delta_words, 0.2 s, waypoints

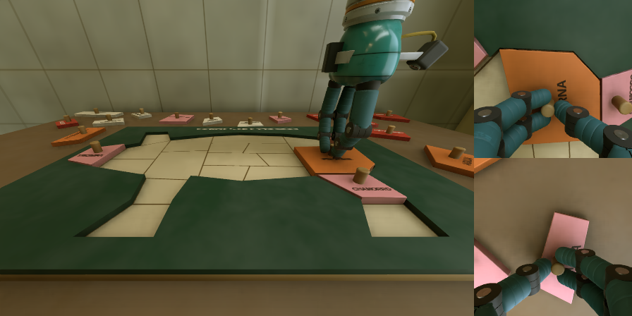R 476 108 137, 0 100 -1, 96 1 29, 3, tips 0 -10 146, 12 10 147, -12 11 147. L 154 99 226, 2 100 0, -15 0 -99, 1, tips 0 9 146, 12 -10 147, -12 -9 147. Base. Head 0 28. Camera 133, 0 47 88, 100 0 0

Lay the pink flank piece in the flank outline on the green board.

R right 0 close 1t500498500i500495500m500501500 L right 2 down 1 near 1 close 1t500495498i500504499m500504499 B500500500
